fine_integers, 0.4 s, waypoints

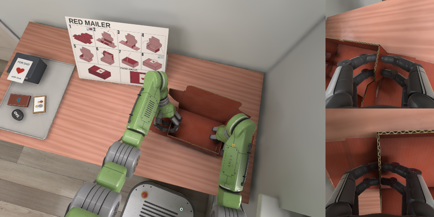R 537 -130 24, 0 0 -100, 2 100 0, 0, tips 18 -6 138, 18 8 130, -18 8 130, -18 -7 130. L 498 99 39, -44 -42 -79, -21 91 -36, 4, tips 18 10 129, 18 -10 132, -18 -10 132, -18 10 130. Base. Camera 304 70 981, 28 9 -96, 34 -94 1
53692,-13009,2441,296,31379,65,0,1757,-558,13808,1842,835,13008,-1842,752,12960,-1842,-714,12955,49845,9861,3912,1527,-25770,5628,415,1818,999,12855,1842,-1016,13226,-1842,-991,13194,-1842,1004,12987,0,0,0

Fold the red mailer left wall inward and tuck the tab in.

53712,-13077,1946,299,31399,44,0,1756,487,13176,1842,-36,12633,-1842,-98,12547,-1842,133,12520,50799,9987,6581,426,-29152,4025,3798,1818,2770,13078,1842,-2827,13121,-1842,-2808,13124,-1842,2682,13077,6,2,5
